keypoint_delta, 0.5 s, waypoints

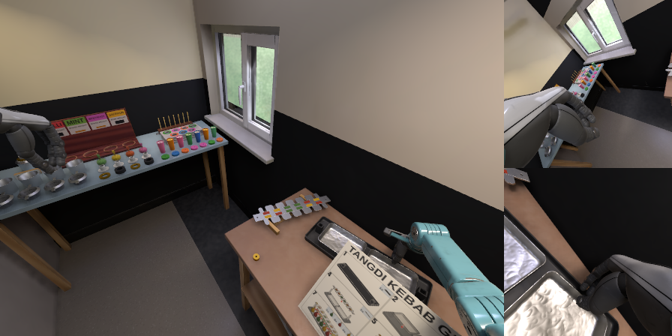R 519 697 392, -16 97 -17, 65 23 72, 11, tips 15 34 124, 21 59 126, 4 60 125. L -415 241 342, 0 100 0, 10 0 -100, 10, tips 15 -35 125, 21 -59 125, 4 -59 125. Base. Head -6 36. Camera 744, 0 59 81, 100 0 0

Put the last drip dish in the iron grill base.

R499514500504501503498499496t500501500i500497500m500497500 L500500500500500496499500505t500500500i500500500 B500500500
